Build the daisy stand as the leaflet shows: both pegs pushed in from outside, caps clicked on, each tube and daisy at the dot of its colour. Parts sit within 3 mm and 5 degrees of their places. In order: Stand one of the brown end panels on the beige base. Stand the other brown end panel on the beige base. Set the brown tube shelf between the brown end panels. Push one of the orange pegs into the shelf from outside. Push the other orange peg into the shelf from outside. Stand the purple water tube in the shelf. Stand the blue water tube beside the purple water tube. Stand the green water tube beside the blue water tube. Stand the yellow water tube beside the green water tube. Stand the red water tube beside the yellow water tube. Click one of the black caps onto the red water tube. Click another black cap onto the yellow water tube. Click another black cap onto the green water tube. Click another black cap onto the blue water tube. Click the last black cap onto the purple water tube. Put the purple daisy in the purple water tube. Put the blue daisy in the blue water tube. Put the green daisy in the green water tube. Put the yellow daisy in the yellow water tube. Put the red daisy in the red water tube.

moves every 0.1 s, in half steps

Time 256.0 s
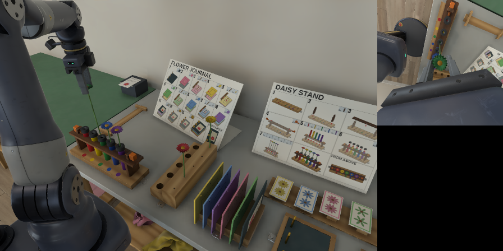C537 R410595430500600500496500600035e418513349

R496518505500500496500
R497524503
R500526500
R501534498
R503544497
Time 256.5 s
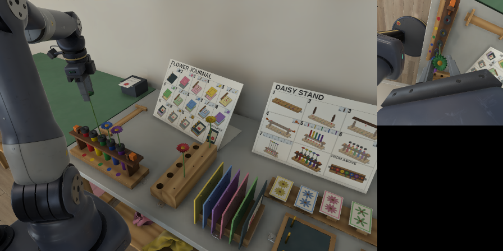C537 R409603431502600499496501600035e418514353

R503562497
R503576497
R501580498
R502578496
R502560496
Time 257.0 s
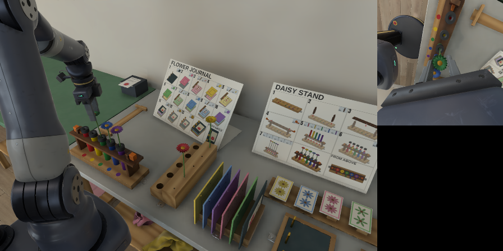C537 R410624431502600499496501600035e417517361

R503540499
R503526499
R502520496
hold
R501502498
hold
